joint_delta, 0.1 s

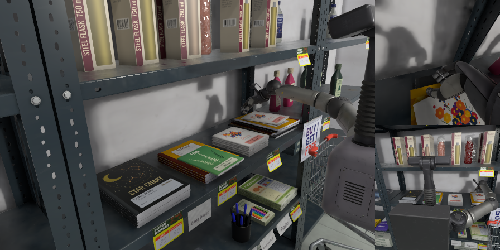R joints 107 61 83 65 88 51 -115, 664 -374 77, 41 49 -77, 71 -70 -7, 27, tips 13 20 104, 17 59 105, 3 59 105, -10 59 102. Torso joints 593. Base. Camera -72 732 459, 68 -65 -32, -70 -71 -5

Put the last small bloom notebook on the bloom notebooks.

R523599494637470505549499t500500500i500499500m500500500r500500500 B500500500
